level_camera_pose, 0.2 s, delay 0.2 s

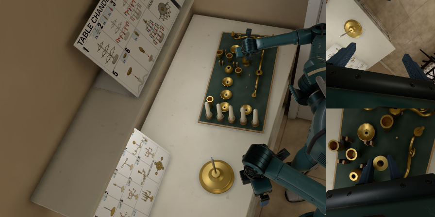R 102 1535 1146, -4 89 45, 99 0 10, 30. L 52 1107 341, 0 100 0, 22 0 -98, 110. Base. Camera 1626, -18 85 49, 98 21 0
R526884536496589545599500510030 L513777335500600500522500402110 B500500500

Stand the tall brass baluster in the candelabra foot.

R520866529490589545598500522000
